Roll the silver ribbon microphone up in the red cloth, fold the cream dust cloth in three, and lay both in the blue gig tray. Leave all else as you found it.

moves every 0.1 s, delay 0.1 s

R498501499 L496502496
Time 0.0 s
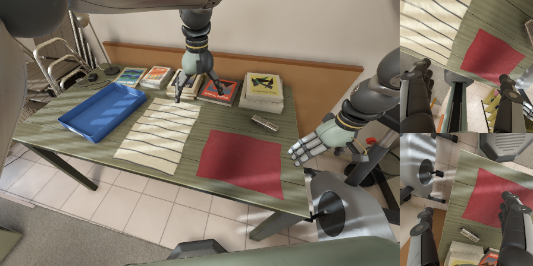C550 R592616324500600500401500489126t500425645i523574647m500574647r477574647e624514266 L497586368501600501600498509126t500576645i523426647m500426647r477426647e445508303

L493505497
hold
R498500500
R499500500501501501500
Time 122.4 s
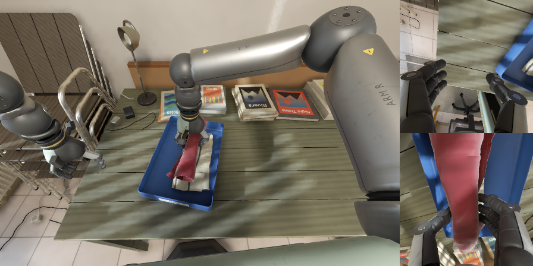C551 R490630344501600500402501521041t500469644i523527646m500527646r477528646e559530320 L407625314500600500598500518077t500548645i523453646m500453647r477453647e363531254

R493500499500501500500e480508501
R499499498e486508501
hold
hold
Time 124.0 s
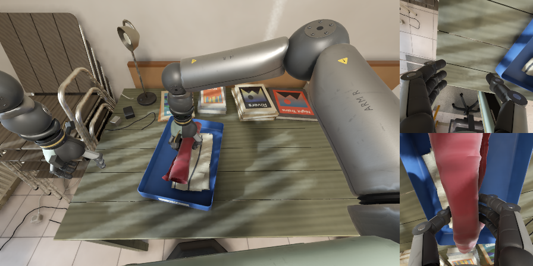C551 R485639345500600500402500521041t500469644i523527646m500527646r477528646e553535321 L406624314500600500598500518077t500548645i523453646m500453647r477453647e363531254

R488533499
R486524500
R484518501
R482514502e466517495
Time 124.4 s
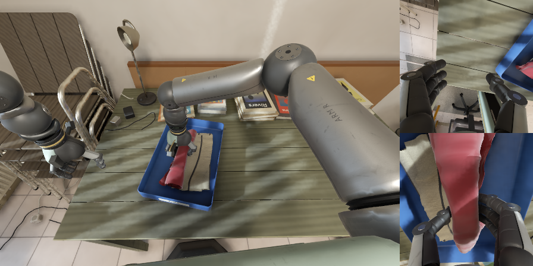C551 R478652346500600500402500521041t500469644i523527646m500527646r477528646e543546322 L406624314500600500598500518077t500548645i523453646m500453647r477453647e363531254

R481512501
R481512501
R484512500
R490510499
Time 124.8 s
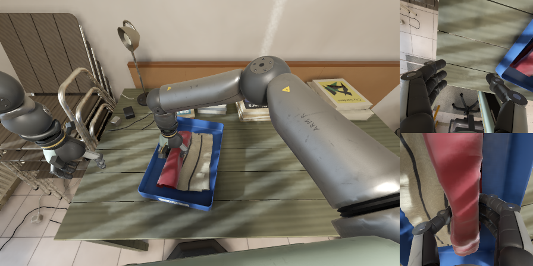C551 R471658348500600500402500521041t500469644i523527646m500527646r477528646e535549320 L407625314500600500598500518077t500548645i523453646m500453647r477453647e363531254

R496507498
R500504498
hold
hold
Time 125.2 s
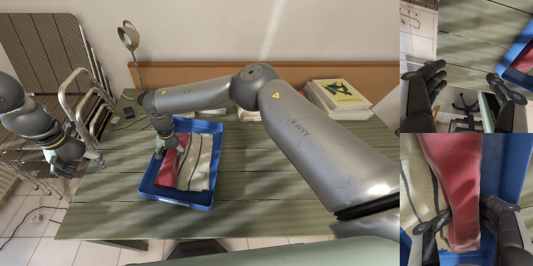C551 R468660348500600500402500521041t500469644i523527646m500527646r477528646e531552319 L407625314500600500598500518077t500548645i523453646m500453647r477453647e363531254

R503500496
hold
R503502497
R503503497
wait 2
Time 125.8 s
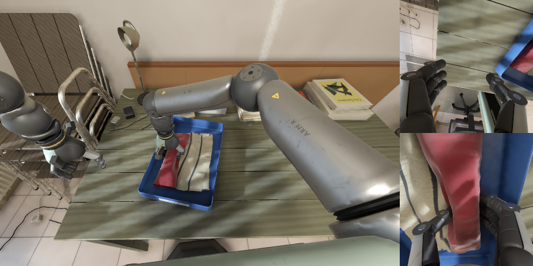C551 R468661348500600500402500521041t500469644i523527646m500527646r477528646e531553319 L407625314500600500598500518077t500548645i523453646m500453647r477453647e363531254

R503503496
Rt500514497i500494499m500494499r500494499
Rt500502500i500503500m500502500r500502500
R503501497t500495500i500508500m500508500r500507500
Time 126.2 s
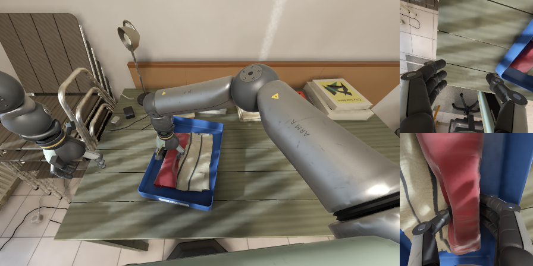C551 R468661348500600500402500521041t500469645i523527646m500527646r477528646e531553319 L407625314500600500598500518077t500548645i523453646m500453647r477453647e363531254

Rt500494500i500509500m500509500r500508500
Rt500493500
Rt500496500i500503500m500503500
Rr500501500
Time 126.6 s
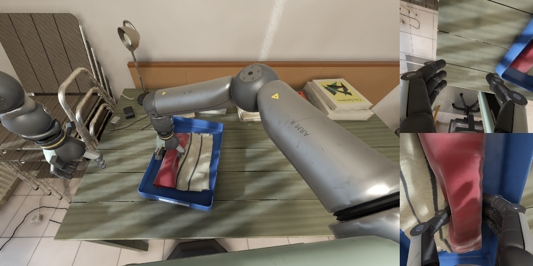C551 R468661348500600500402500521054t500463645i523536646m500536646r477535646e531553319 L407625314500600500598500518077t500548645i523453646m500453647r477453647e363531254

R503500497
R503495497
R503487497
R503477496
R504469496
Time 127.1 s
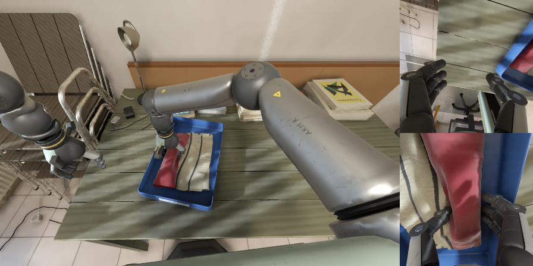C551 R468658348500600500402500521055t500462645i523536646m500536646r477535646e531551319 L407625314500600500598500518077t500548645i523453646m500453647r477453647e364531254

R506465495e496483497
R510465493
R519465490
R528467486
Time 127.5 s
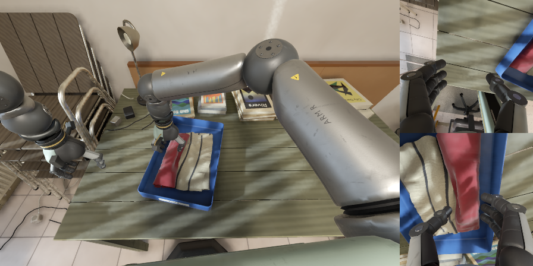C551 R470640347500600500402500521055t500462645i523536646m500536646r477535646e539537319 L407624314500600499598500518077t500548645i523453646m500453647r477453647e364531254

R535468483500500500500e527477500
R538468480e530475498
R537471480e528481497
R533473482e525485496
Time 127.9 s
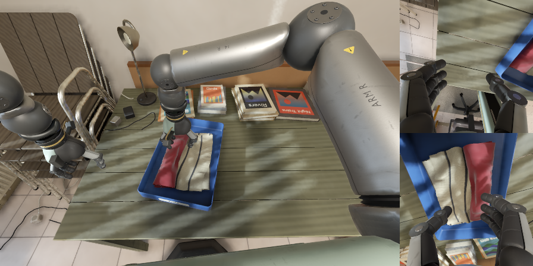C551 R484626340499600501402499520055t500462645i523536646m500536646r477535646e556525318 L407624314500600500598500518077t500548645i523453646m500453647r477453647e363531254

R524481487e514487495
R516488491e504488495
R508495494
R503499497
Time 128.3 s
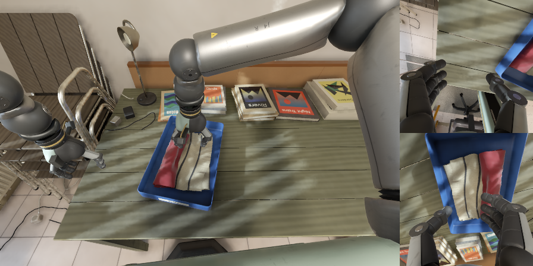C551 R493618336499600501402499520055t500462645i523536646m500536646r477535646e563518316 L406624314500600500598500518077t500548645i523453646m500453647r477453647e363531254

hold
hold
hold
hold
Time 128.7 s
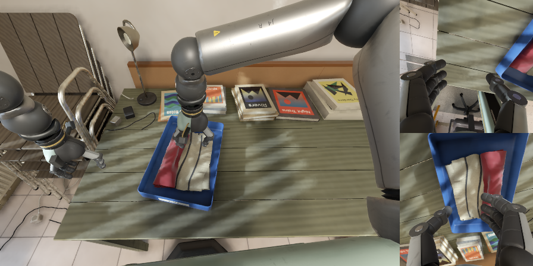C551 R494618336500600500402500520055t500462645i523536646m500536646r477535646e563517315 L406624314500600499598500518077t500548645i523453646m500453647r477453647e363531254

R501501496
R502502496
hold
hold
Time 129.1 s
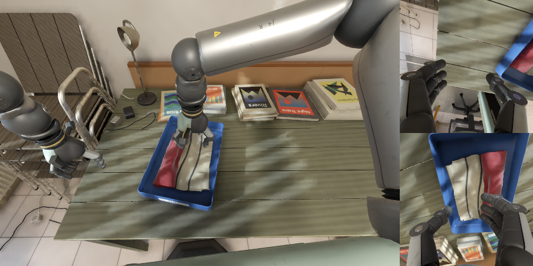C551 R494618336500600500402500520055t500462645i523536646m500536646r477535646e564517315 L406624314500600500598500518077t500548645i523453646m500453647r477453647e363531254

hold
hold
hold
hold
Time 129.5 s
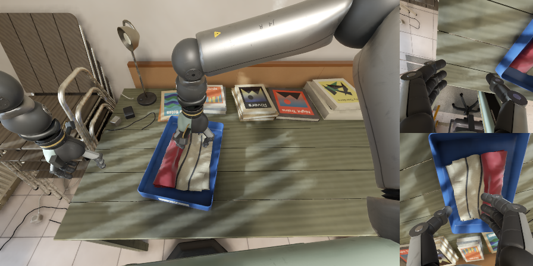C551 R494618336500600500402500520055t500462645i523536646m500536646r477535646e564517315 L406624314500600500598500518077t500548645i523453646m500453647r477453647e363531254

hold
hold
hold
hold
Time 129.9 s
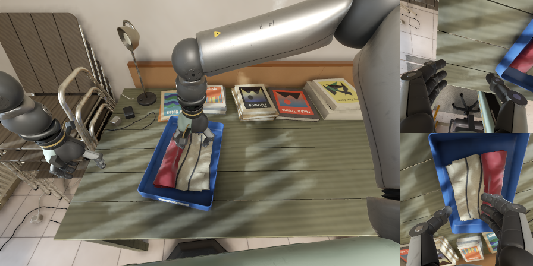C551 R494618336500600500402500520055t500462645i523536646m500536646r477535646e564517315 L406624314500600500598500518077t500548645i523453646m500453647r477453647e363531254

done
